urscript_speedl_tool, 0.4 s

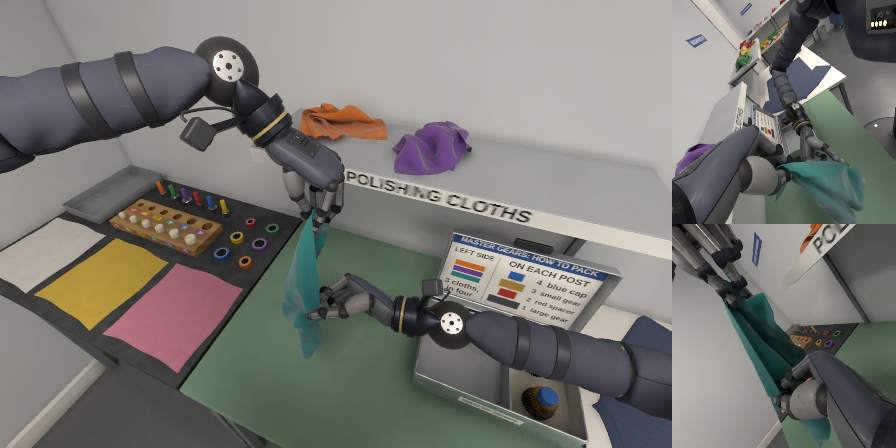R -38 450 267, -93 17 -31, -32 0 95, 0, tips 16 41 125, 25 48 125, 6 47 125, -10 43 56, -22 41 51. L -31 300 330, 0 100 0, -97 0 25, 0, tips 14 -44 124, 25 -48 125, 5 -49 126, -10 -43 56, -22 -42 51. Head 0 43. Camera 721, 0 68 73, 100 0 0

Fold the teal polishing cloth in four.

speedl(in_tool([-0.016, 0.006, -0.033, 0.18, -0.09, -0.04]), a=5) # right
rq_move(255) # right
set_thumb([0.000, 0.000, 0.000]) # right
set_index([0.000, 0.000, 0.000]) # right
set_middle([0.000, 0.000, 0.000]) # right
set_ring([0.000, 0.000, 0.000]) # right
set_little([0.000, 0.000, 0.000]) # right
speedl(in_tool([0.006, 0.013, 0.005, 0.00, 0.00, -0.16]), a=5) # left
rq_move(255) # left
set_thumb([0.000, 0.000, 0.000]) # left
set_index([0.000, 0.000, 0.000]) # left
set_middle([0.000, 0.000, 0.000]) # left
set_ring([0.000, 0.000, 0.000]) # left
set_little([0.000, 0.000, 0.000]) # left
set_head([0.00, 0.00])
